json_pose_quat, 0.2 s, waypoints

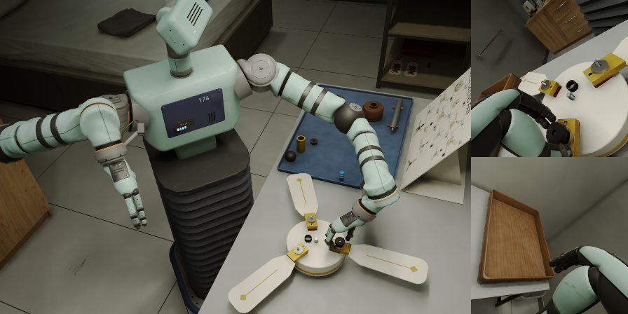R 471 -240 1231, 0 0 -100, 100 0 0, 81, tips 13 -10 103, 18 89 104, 3 90 105. L 535 248 902, 0 0 -100, 10 100 0, 34, tips 14 -16 105, 17 -63 105, 3 -63 105. Base. Camera 1167 -215 1938, -71 21 -67, 37 92 -10
{"right": {"position": [0.471, -0.240, 1.231], "rotation": [0.001, 0.707, 0.707, 0.001], "gripper": 0.081, "thumb": [0.013, -0.010, 0.103], "index": [0.018, 0.089, 0.104], "middle": [0.003, 0.090, 0.105]}, "left": {"position": [0.535, 0.248, 0.902], "rotation": [0.000, 0.048, 0.999, 0.002], "gripper": 0.034, "thumb": [0.014, -0.016, 0.105], "index": [0.017, -0.063, 0.105], "middle": [0.003, -0.063, 0.105]}, "base": [0.000, 0.000, 0.000]}

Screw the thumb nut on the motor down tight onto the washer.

{"right": {"position": [0.470, -0.240, 1.231], "rotation": [-0.001, 0.707, 0.707, 0.000]}, "left": {"position": [0.536, 0.248, 0.902], "rotation": [0.002, 0.050, 0.999, 0.000], "gripper": 0.038, "thumb": [0.013, -0.014, 0.105], "index": [0.018, -0.064, 0.105], "middle": [0.003, -0.064, 0.105]}, "base": [0.000, 0.000, -0.001]}
